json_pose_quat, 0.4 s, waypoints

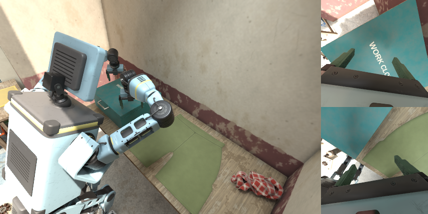R 446 -104 228, 0 0 -100, 67 -74 0, 110. L 615 204 221, 13 12 -98, 66 -75 -1, 110. Base. Camera -94 -696 924, 61 43 -66, 59 -81 2
{"right": {"position": [0.446, -0.104, 0.228], "rotation": [0.001, 0.933, 0.361, 0.002], "gripper": 0.110}, "left": {"position": [0.615, 0.204, 0.221], "rotation": [0.036, -0.932, -0.351, -0.081], "gripper": 0.110}, "base": [0.000, 0.000, 0.000]}

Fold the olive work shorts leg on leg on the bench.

{"right": {"position": [0.447, -0.106, 0.228], "rotation": [0.000, 0.933, 0.361, 0.001]}, "left": {"position": [0.615, 0.203, 0.221], "rotation": [0.037, -0.932, -0.351, -0.081]}, "base": [0.037, -0.048, -0.207]}
